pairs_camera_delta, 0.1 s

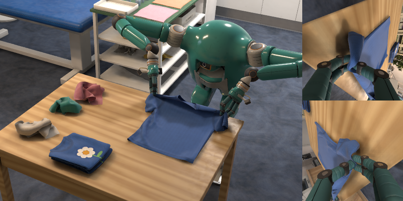R 16 -34 2153, 5 99 -17, -6 17 98, 0, tips 0 -3 141, 12 7 145, -12 9 145. L 338 65 2020, -59 80 9, -60 -36 -71, 0, tips 0 4 141, 12 -7 144, -12 -8 145. Base. Camera 1978, 2 -84 -55

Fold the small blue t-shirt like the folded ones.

R: position x=-1 y=+1 z=+1 thumb thumb_x=+0 thumb_y=+20 thumb_z=-12 index index_x=+0 index_y=-17 index_z=-9 middle middle_x=+0 middle_y=-20 middle_z=-10 | L: position x=+1 y=+1 z=+0 thumb thumb_x=+0 thumb_y=-19 thumb_z=-11 index index_x=+0 index_y=+18 index_z=-9 middle middle_x=+0 middle_y=+17 middle_z=-8
